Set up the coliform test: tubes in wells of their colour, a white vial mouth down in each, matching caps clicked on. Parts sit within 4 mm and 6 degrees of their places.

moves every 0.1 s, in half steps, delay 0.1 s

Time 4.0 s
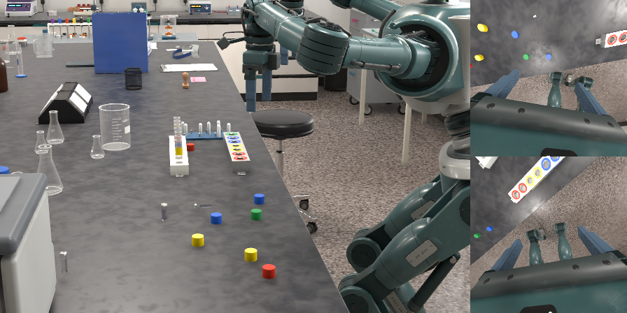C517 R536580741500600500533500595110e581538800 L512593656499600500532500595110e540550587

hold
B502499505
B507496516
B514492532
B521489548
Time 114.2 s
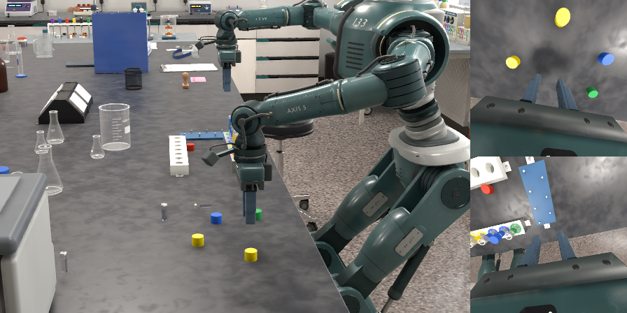C517 R491615811500600500490500600033e562559837 L507642588500600500490500599033e576563574

L503526406e511502497
L501524426e503498499
L499514459
hold
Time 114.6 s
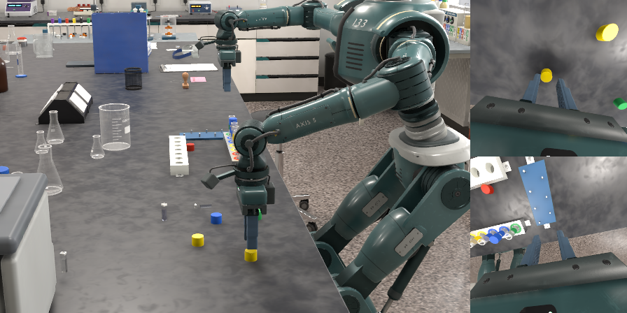C517 R491615811500600500490500600033e562559837 L507647575500600500490500599033e577564574

L500500500
hold
L500502500500500500507
L501506503
L502512505
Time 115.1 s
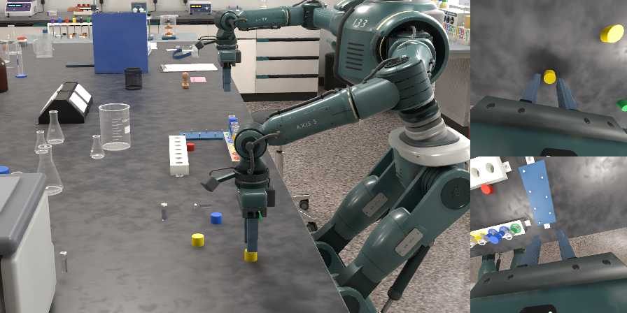C517 R491615811500600500490500600033e562559837 L507647575500600500490500599040e577564574

L500524504
L499534502
L500526500
hold
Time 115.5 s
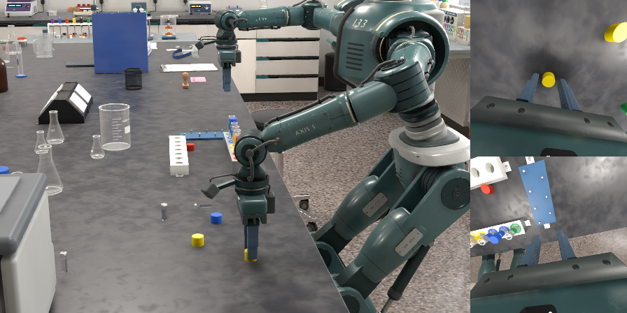C517 R491615811500600500490500600033e562559837 L507652576500600500490500600040e575566574

hold
hold
L500500500500500500476
hold
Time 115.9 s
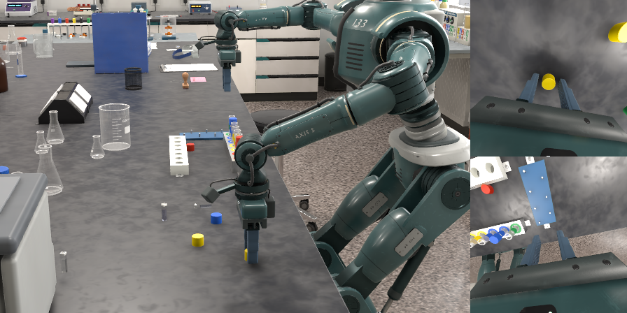C517 R491615811500600500490500600033e562559837 L507652576500600500490500600035e575566574

hold
hold
hold
hold
L500486504
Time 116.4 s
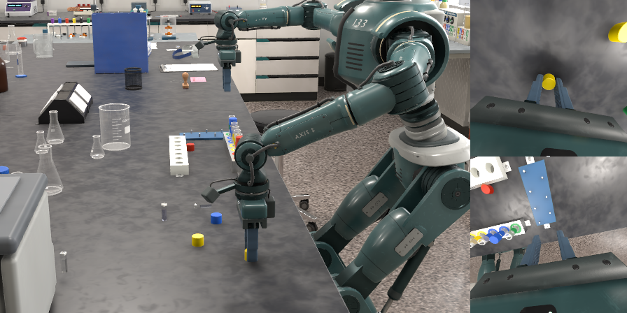C517 R491615811500600500490500600033e562559837 L508652576500600500490500600024e575566574

L499460511500500500490
L498444533
L497446569
L496458597
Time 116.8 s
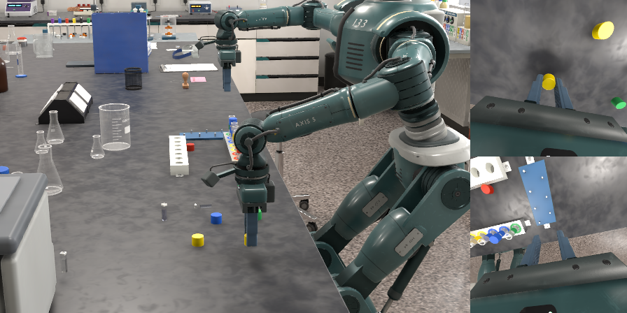C517 R491615811500600500490500600033e562559837 L507642586500600500490500599024e577563574

L494466608
L495474611e468490508
L497478612e459488512
L495480611e452490517
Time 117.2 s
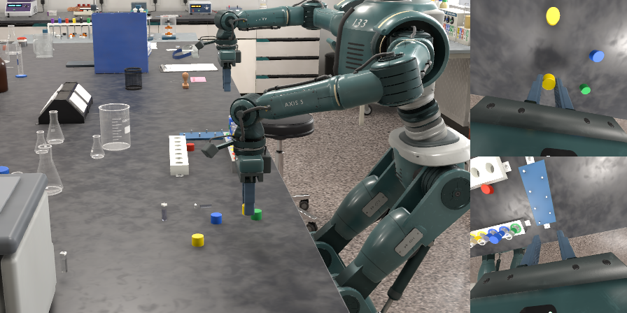C517 R491615811500600500490500600033e562559837 L506636610500600500490500599024e571561575

L495482611e445494523
L495482611e439494529
L495484611
L496486614
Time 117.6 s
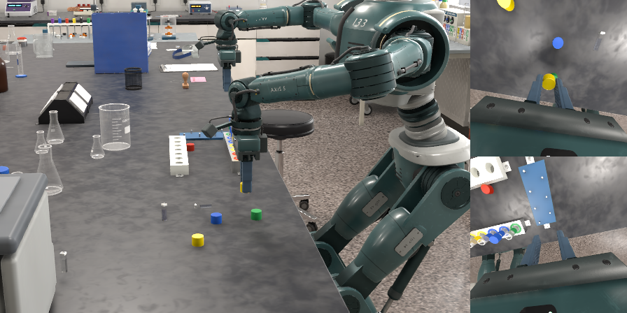C517 R491615811500600500490500600033e562559837 L504632634500600500490500599024e558560581

L497488612
L495488611
L494488613501500498500e425494564
Re500500500 L494488613e427490572
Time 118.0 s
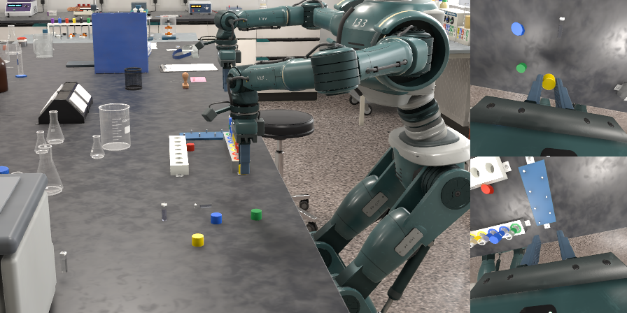C517 R491615811500600500490500600033e562559837 L503630654500600500490500599024e543560593

L494488613500500500500
L495490611
L494488613
L494492613e450500589
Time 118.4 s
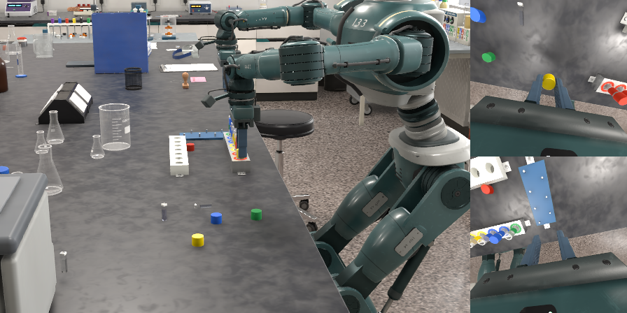C517 R491615811500600500490500600033e562559837 L502628682500600500490500599024e529559610

L494492613e455496596
L494492613e462498600
L495492611e469502604
L496492614e477502606
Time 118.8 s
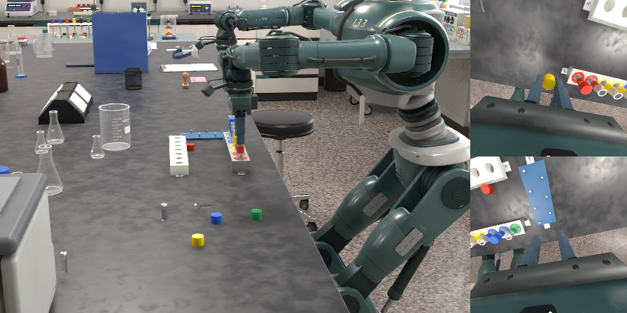C517 R491615811500600500490500600033e562559837 L501626702500600500490500599024e521559631

L496494614
L494496613
L494498613
L494502604
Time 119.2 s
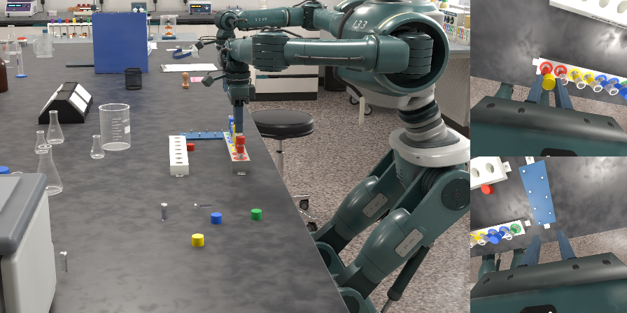C517 R491615811500600500490500600033e562560837 L500625727501600500490500599024e519561655

L495506590
L496508562e513502568
L498504529e507496533
Le501496507
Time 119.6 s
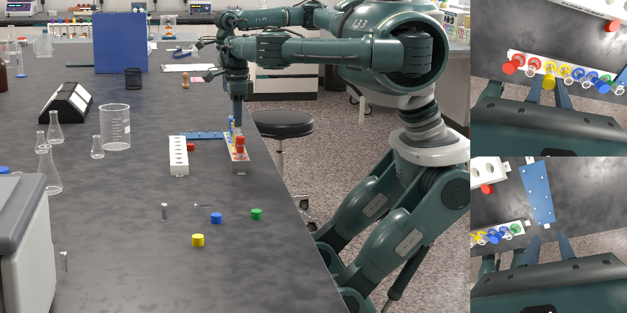C517 R491615811500600500490500600033e562559837 L499626740500600500490500599024e522562670

hold
hold
Re500512500 L500510500
L500518500
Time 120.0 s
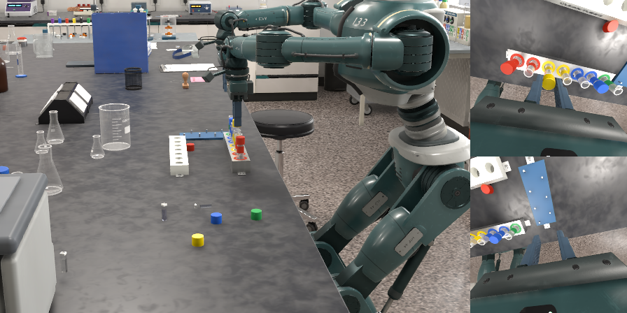C517 R491615811500600500490500600033e562559837 L499627740500600500490500599024e522563669

L500528500
L500532500
L500528500
hold
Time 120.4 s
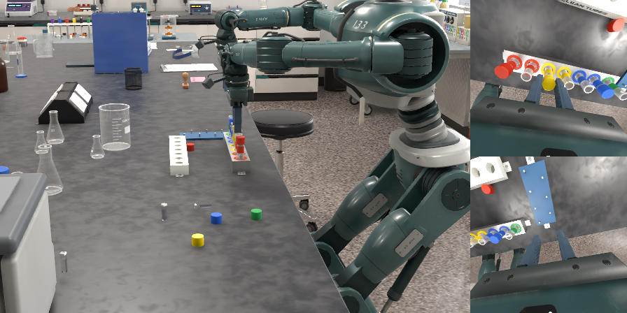C517 R492615811500600500490500600033e562560837 L499631740500600500490500599024e522565670

hold
hold
L501508498
L501500498499500502500
L499496497498500512500
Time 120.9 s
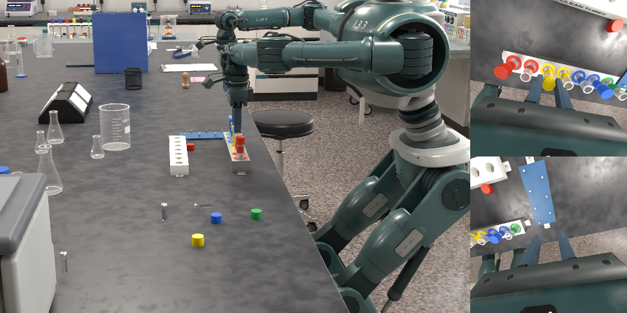C517 R491615811500600500490500600033e562560837 L499631741499600500490500599024e522565669

L496492498496500525500
L496486498495500531500
L498484499497500528500
L498490499498500517500
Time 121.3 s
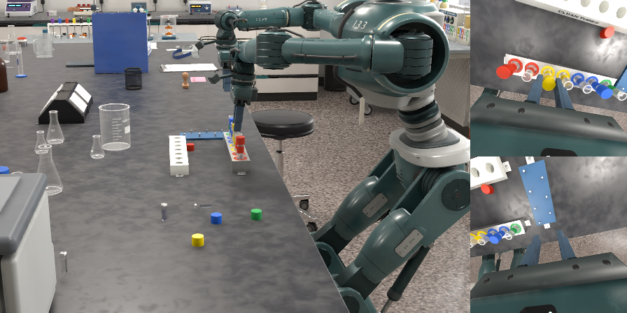C517 R491615811500600500490500600033e562560837 L499629740482598498490500599024e522560669

hold
hold
L500504500502500492500
L500510500505500487500
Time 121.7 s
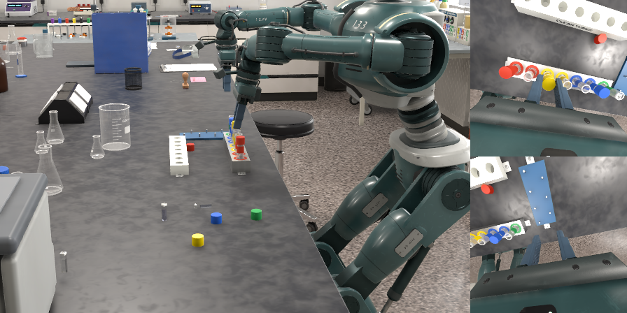C517 R491615811500600500490500600033e562560837 L498628740479598497490500599024e522560669

L500514500506500489500e498508495
L500516500
L500518500
L498524499
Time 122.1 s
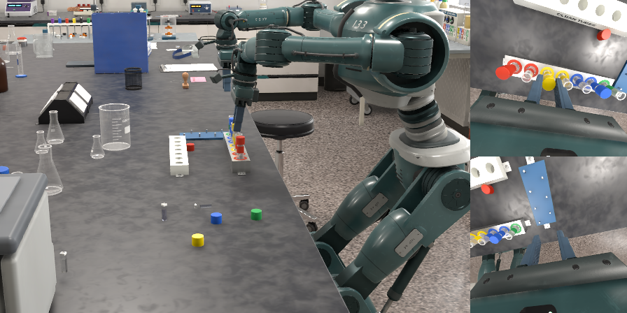C517 R491615811500600500490500600033e562560837 L499630740484599500490498599024e521562668

L500514500
hold
L500500500
hold
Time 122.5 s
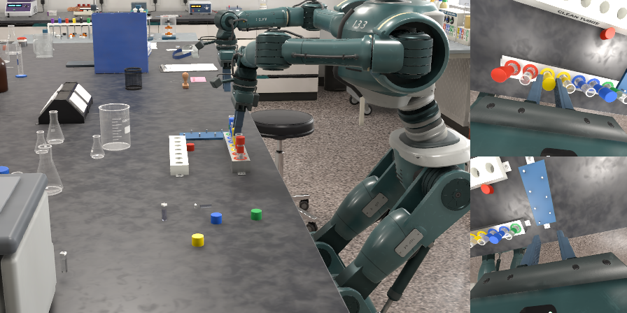C517 R491615811500600500490500600033e562560837 L498633740483599500490498599024e521563668

L500500500500500500510
L500500500500500500509
L500500500
hold
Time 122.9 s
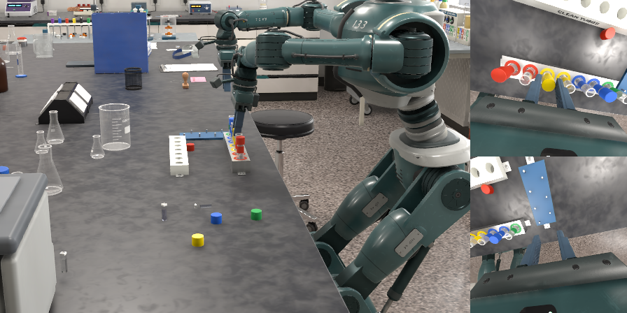C517 R491615811500600500490500600033e562560837 L498633740483599500490498599033e521563668

L500498500498500499500
L502492501500500491500
L504484502500500482500
L502476501501500478500
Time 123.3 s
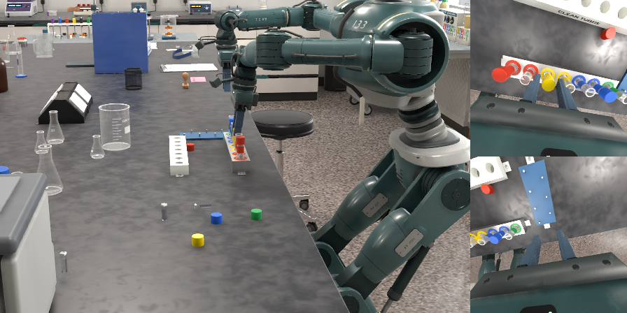C517 R491615811500600500490500600033e562560837 L499631740490599500490499599033e522563669

L504474502501502478500
L502482501
L502494501500500496500
hold
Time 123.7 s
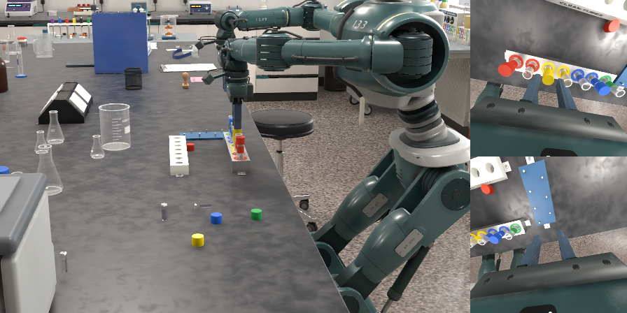C517 R491615811500600500490500600033e562560837 L499628740500600500490500600033e522564670

hold
L498500499500500500476
hold
L500500500
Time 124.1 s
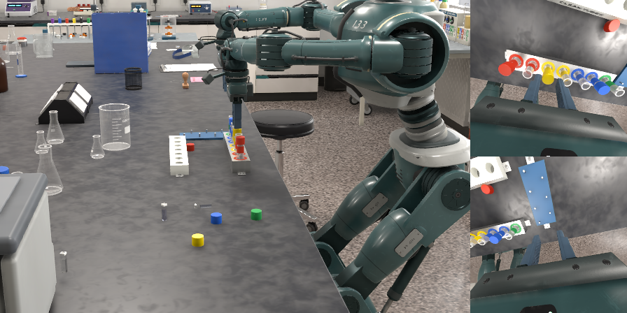C517 R491615811500600500490500600033e562560837 L499628740500600500490500599017e522564670

hold
hold
hold
L500502500
L500508500
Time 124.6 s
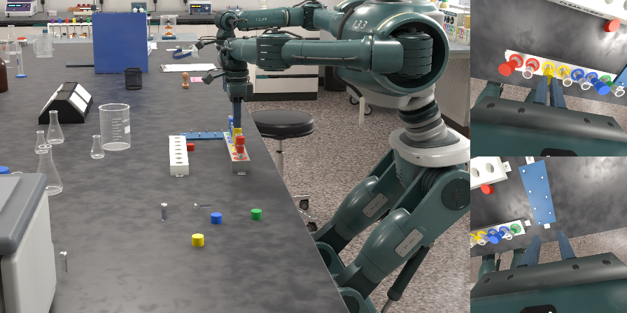C517 R491615811500600500490500600033e562560837 L499628740500600500490500599007e522564670

L500514500
L500520500
L500524500
L501534498
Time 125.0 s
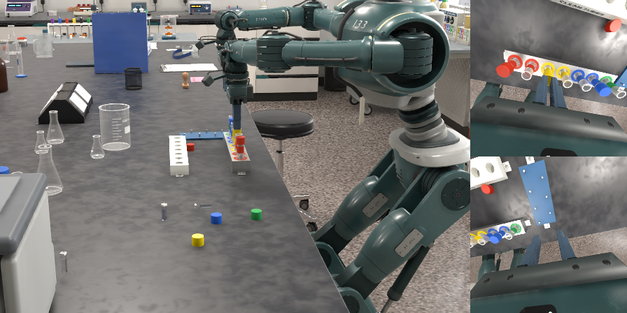C517 R492615811500600500490500600033e562560837 L499629741500600500490499599007e522565670

L501542498
hold
L499538497
L500516496
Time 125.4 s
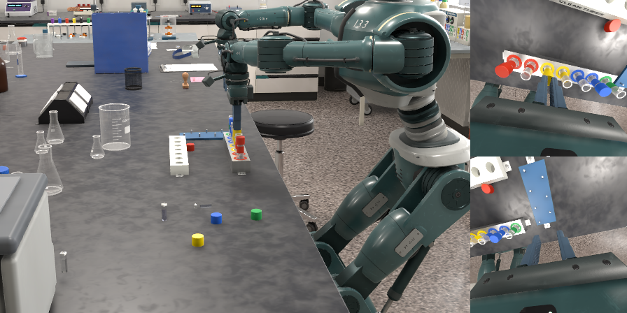C517 R492615811500600500490500600033e562560837 L499630741500600501490499599007e522565670

L502496496
L501492498e498488499
hold
R500498500 L500496500
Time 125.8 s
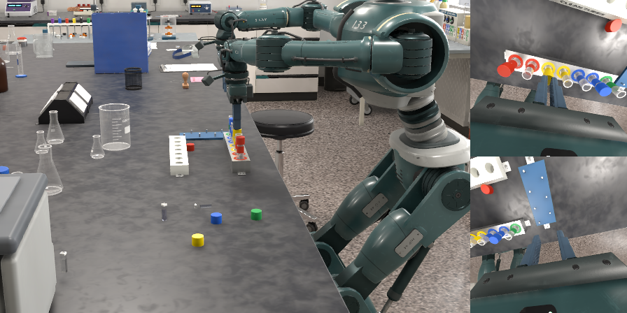C517 R491615811500600500490500600033e562560837 L499629740500600500490500600007e522564670

hold
hold
hold
L495492470500500500526
L490486438
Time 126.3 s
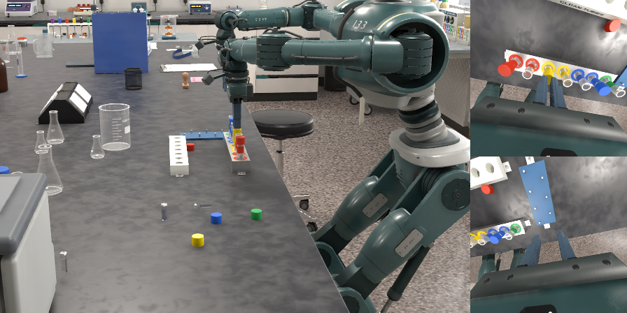C517 R491615811500600500490500600033e562560837 L499628738500600500490500600008e521563667

L486488411
L485498397
Re500502500 L485504388e495490395
L485508388
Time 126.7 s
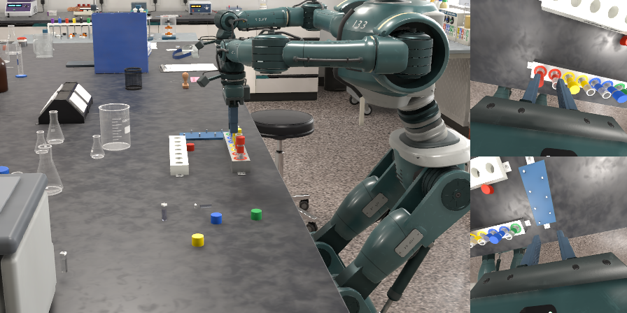C517 R491615811500600500490500600033e562560837 L496627717500600500490500599033e519561647

L484508390
L484510390
L483512387e523500406
L484514390e527494415
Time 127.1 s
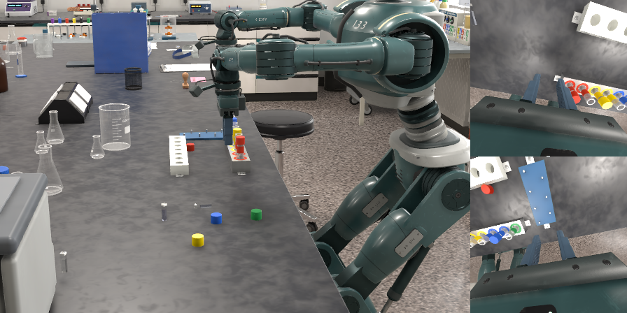C517 R491615811500600500490500600033e562560837 L493629694500600500490500600033e522561626

L484512390
L484512390
L484512390
L486516390
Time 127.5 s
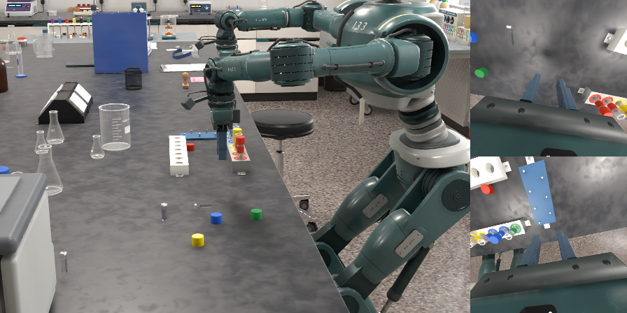C517 R491615811500600500490500600033e562561837 L489632667500600500490500600033e530562609

L484516390e543502437
L483516389e545498442
L483516389
L483518391500500500500
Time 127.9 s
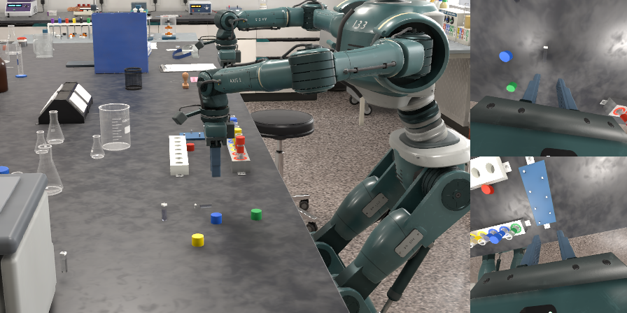C517 R491615811500600500490500600033e562560837 L486635646500600500490500600033e539563596

L483518391
L483518391
L484518390e530504473
L485518392499500502500e528502477
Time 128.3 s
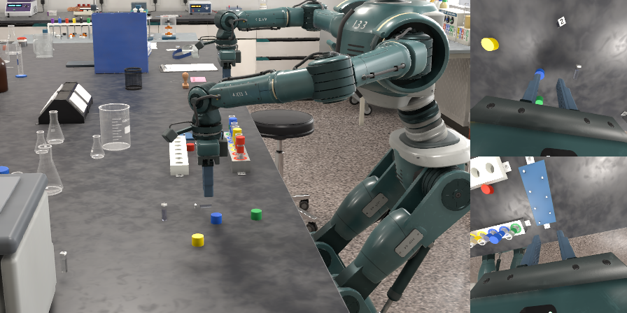C517 R491615811500600500490500600033e562560837 L483639620501600500490500600033e547565589

L483520391e520506484
L484524394
L486526407
L489524424
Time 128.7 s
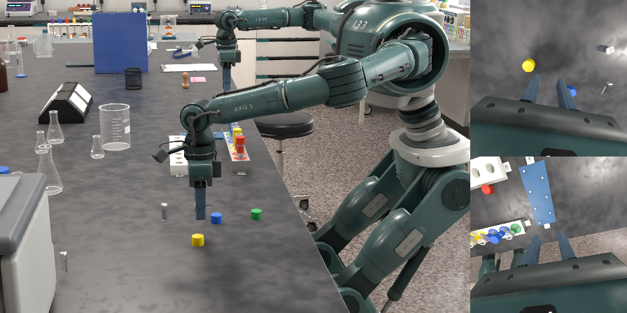C517 R491615811500600500490500600033e562560837 L480644599500600500490500600033e550567587

L493514458
L499506486
hold
hold
L500506496500498500507
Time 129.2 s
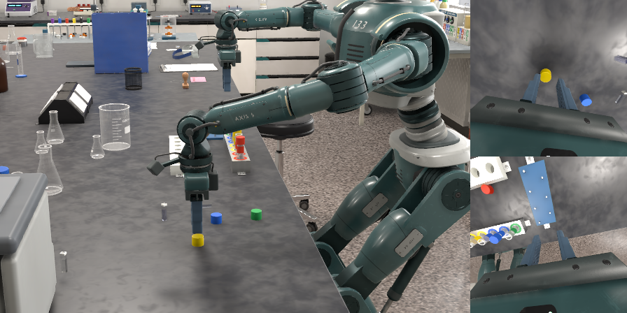C517 R491615811500600500490500600033e562560837 L479645595500600500490500600033e550568587

L503510490
L502512492
L502512496
L500516500
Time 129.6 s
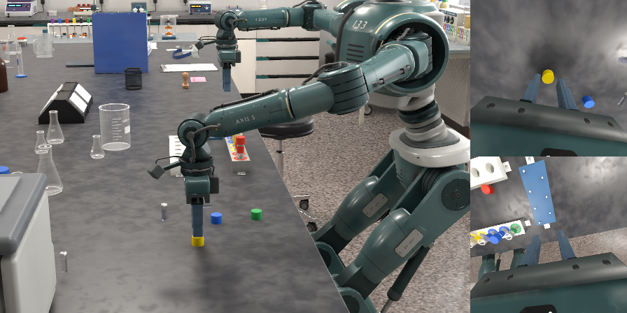C517 R491615811500600500490500600033e562560837 L480647594500600500489500599033e551569587

L500518500
L500522500
L500522500
L500516500
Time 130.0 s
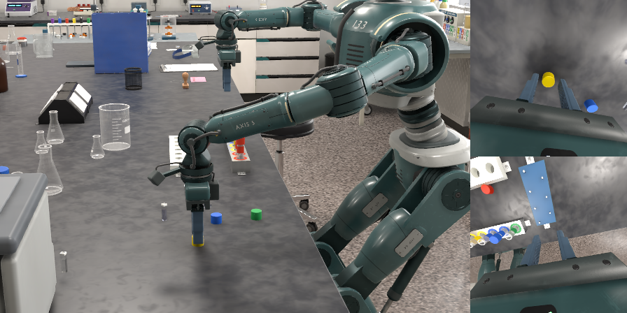C517 R491615811500600500490500600033e562560837 L480651594500600500490500599040e550571587

hold
hold
hold
L500498500500500500475
hold
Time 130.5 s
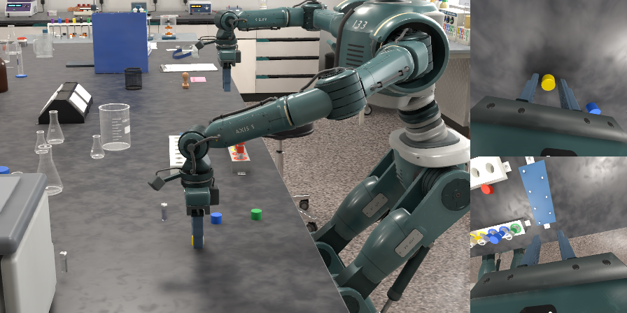C517 R491615811500600500490500600033e562560837 L480653594500600500490500599035e550572588

hold
hold
hold
hold
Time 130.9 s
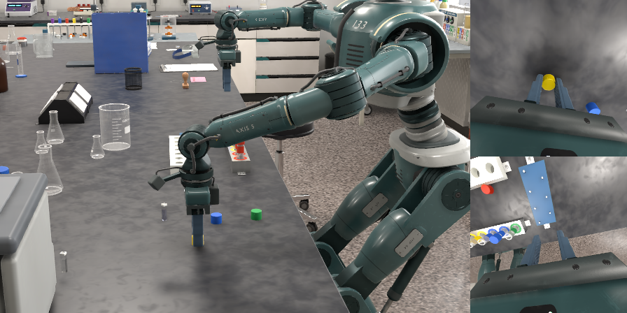C517 R491615811500600500490500600033e562560837 L480652594500600500490500599024e550572588

L501488503
L503464506
L507450529e510470490
L516452563e506468492
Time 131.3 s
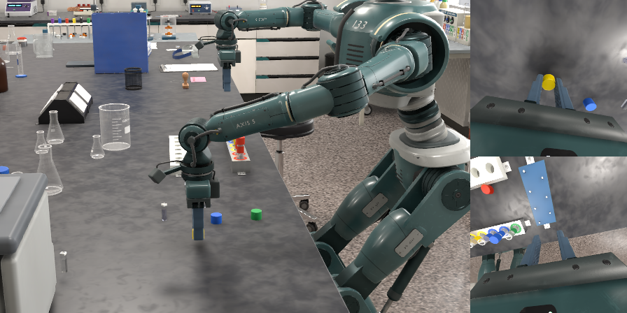C517 R491615811500600500490500600033e562560837 L480646596500600500489500599024e551568586

L523458589
L527464598
L529470599
L528474601
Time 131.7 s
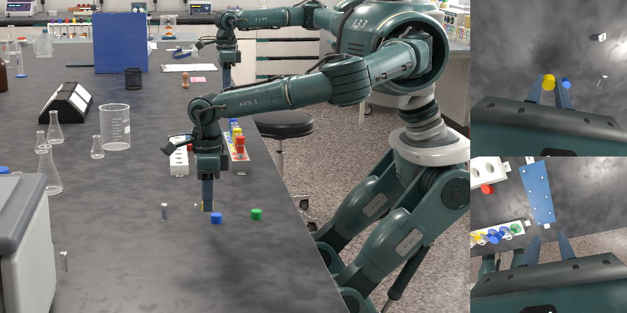C517 R491615811500600500490500600033e562560837 L486638616500600500489500599024e551564586

L525474602501502498500e478486515
L525474602e471484521
L528476601e468488526
L528478601e465492531
